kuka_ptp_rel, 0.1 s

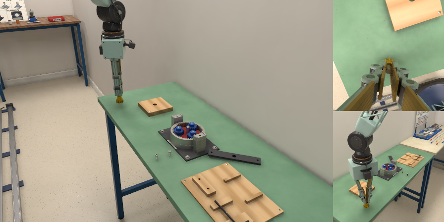R joints -14 41 108 0 31 -132, 748 174 80, 0 0 -100, -56 -83 0, 10. Torso joints 155. Base. Camera 256 -855 575, 52 71 -47, 80 -59 0

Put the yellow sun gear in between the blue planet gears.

PTP_REL {A1 1.54, A2 -0.61, A3 0.08, A4 -0.09, A5 0.37, A6 0.91}
GRIP(0.0)
